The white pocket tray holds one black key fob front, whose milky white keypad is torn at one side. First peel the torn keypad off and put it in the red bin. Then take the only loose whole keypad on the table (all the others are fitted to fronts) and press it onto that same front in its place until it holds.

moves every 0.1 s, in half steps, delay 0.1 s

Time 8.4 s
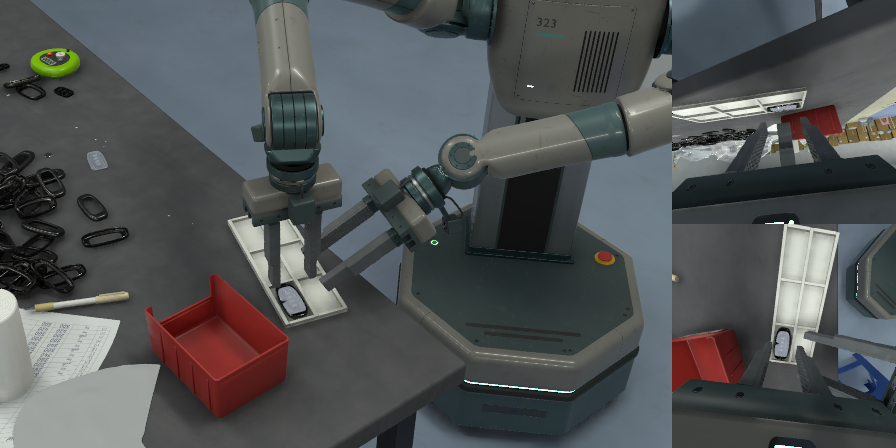C539 R492741520500600500592500540044e489652603 L500740524421550466540500408062e635685559

R500512500e495520491 L485508493
R501524498e487534487 L468520485
R500534497500498500500e487538487 L455528480
R497534498 L454530477
R498528499 L468524483499498502500
R502522501 L482518491
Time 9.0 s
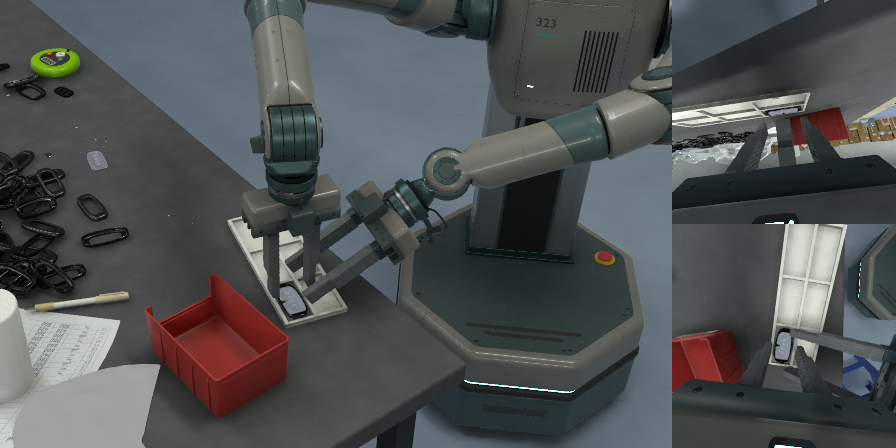C539 R491746520500600500592500540044e486657602 L493744520421550466539500408062e627688562

R503516502 L494514498
R503512502 L499512502
R502510501 L502510501
R502510501 L503510502
L503506502
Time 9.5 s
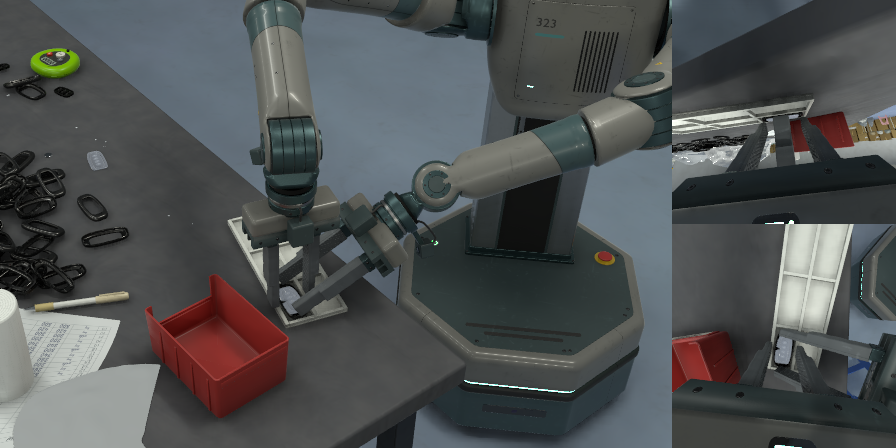C539 R491750519500600500591500540044e486658602 L490748519421550465540500408062e623691564

hold
hold
hold
L502504504501500498496
hold
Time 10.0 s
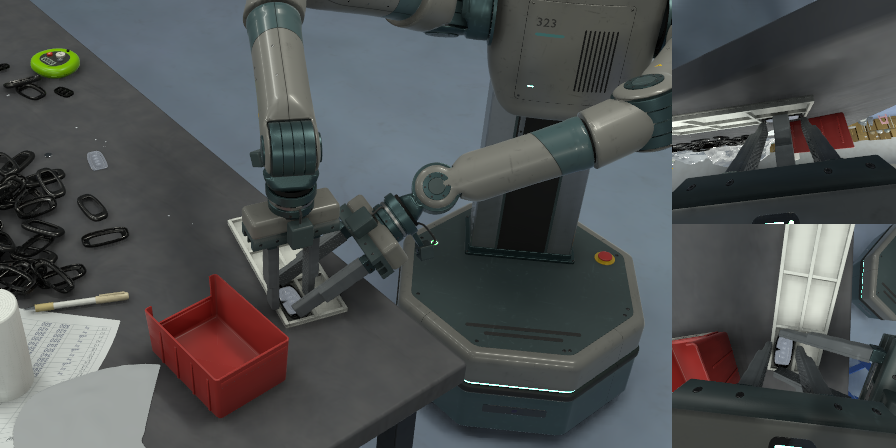C539 R491751519500600500591500540044e486659601 L490748518420549465540500408062e623692564

hold
hold
L505502504500500500500
hold
hold
hold
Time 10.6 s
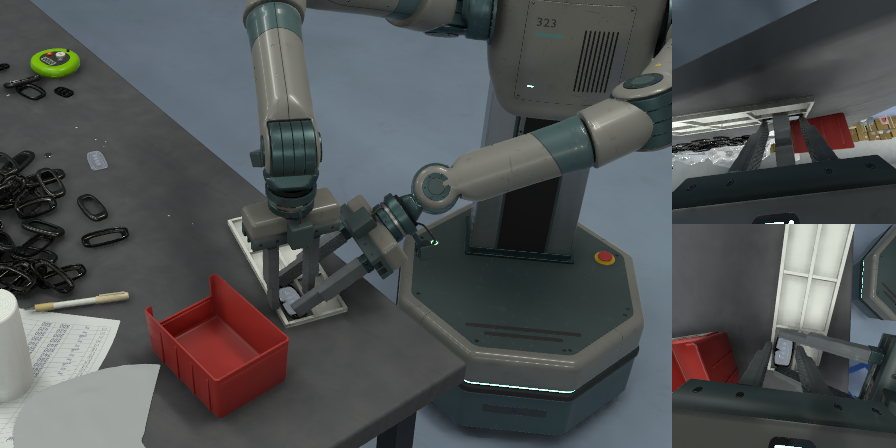C539 R491751519500600500591500540044e486659601 L490748518420549465540500408057e623692564

hold
hold
L505502504501500498496
hold
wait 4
R502500501500500500486
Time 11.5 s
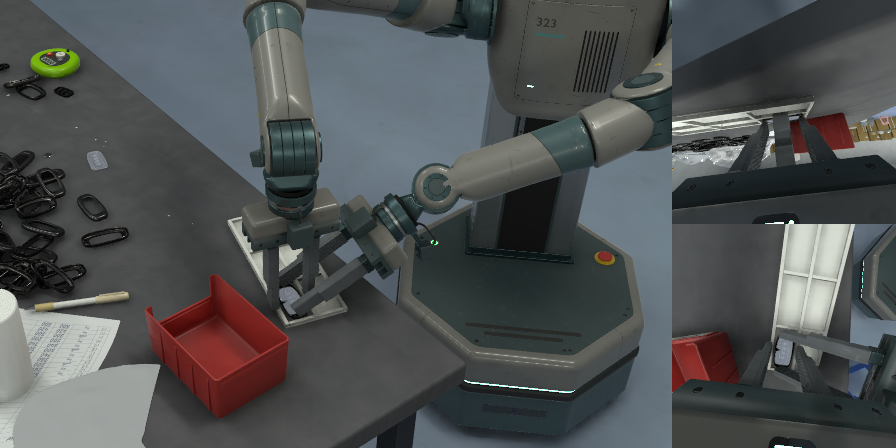C539 R491751519500600500591500540044e486659601 L490748518420550465540500408057e623692564

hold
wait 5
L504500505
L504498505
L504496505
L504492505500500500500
